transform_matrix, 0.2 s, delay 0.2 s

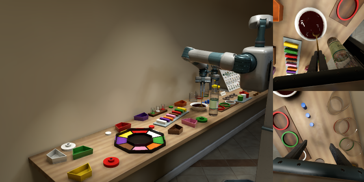R 597 -416 123, 0 0 -100, 86 -51 0, 94. L 500 -38 160, -18 29 -94, -84 -54 0, 6. Base. Camera -574 1843 764, 69 -68 -26, -71 -71 -1
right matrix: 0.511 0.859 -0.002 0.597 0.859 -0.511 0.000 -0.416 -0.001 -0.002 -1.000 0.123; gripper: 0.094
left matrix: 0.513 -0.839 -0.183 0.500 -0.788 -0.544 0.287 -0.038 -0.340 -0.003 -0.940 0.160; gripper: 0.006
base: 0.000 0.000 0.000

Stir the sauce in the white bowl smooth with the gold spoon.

right matrix: 0.511 0.859 -0.003 0.598 0.859 -0.511 0.000 -0.416 -0.002 -0.002 -1.000 0.122
left matrix: 0.511 -0.839 -0.190 0.493 -0.788 -0.545 0.286 -0.066 -0.343 0.003 -0.939 0.161; gripper: 0.000
